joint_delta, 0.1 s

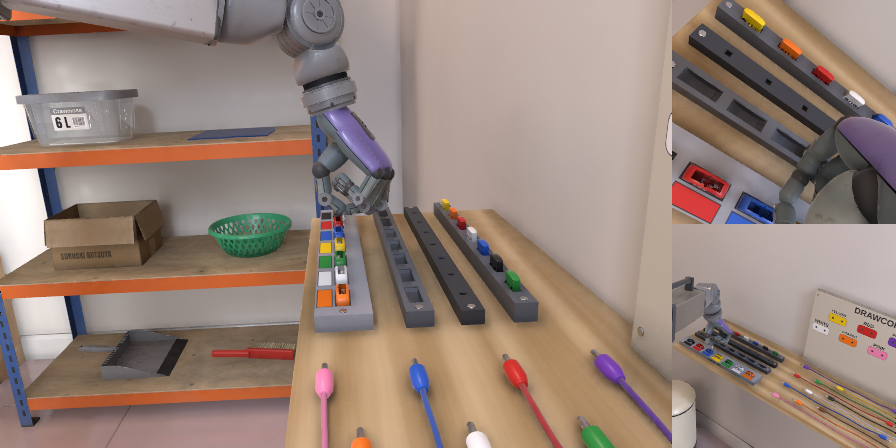R joints -34 79 170 -9 -67 31, 604 369 39, -37 -7 -92, 92 8 -38, 0, tips 17 40 104, 20 53 102, 6 33 76, -8 30 69, -17 31 62. Torso joints 697. Base. Camera 740 -242 212, -22 94 -28, 98 21 -5

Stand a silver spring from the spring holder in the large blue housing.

R501498493513505467500t500503499i500499499m500500500r500500499l501500501 B500500500
